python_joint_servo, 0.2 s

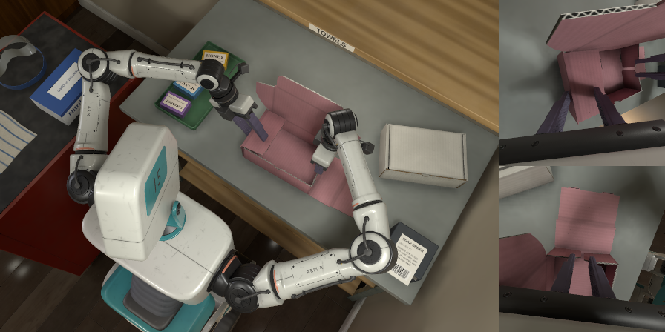R joints 131 42 -117 94 -61 91 -44, 460 -234 72, 0 0 -100, -100 1 0, 30. L joints 113 30 -94 100 119 -65 67, 441 -20 76, 5 -50 -86, -3 -87 50, 52. Torso joints 199. Base. Camera -35 -298 1204, 31 20 -93, 53 -85 0
right.servo_j([2.279, 0.736, -2.036, 1.639, -1.058, 1.588, -0.776])
right.gripper.move(0.030)
left.servo_j([1.971, 0.530, -1.645, 1.738, 2.075, -1.134, 1.165])
left.gripper.move(0.052)
torso.move(0.199)
base.move(0.000, 0.000, 0.000)

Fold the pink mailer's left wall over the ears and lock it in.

right.servo_j([2.260, 0.733, -2.042, 1.628, -1.062, 1.585, -0.790])
right.gripper.move(0.033)
left.servo_j([2.046, 0.423, -1.695, 1.744, 1.999, -1.181, 1.276])
left.gripper.move(0.046)
torso.move(0.198)
base.move(0.000, 0.000, 0.001)
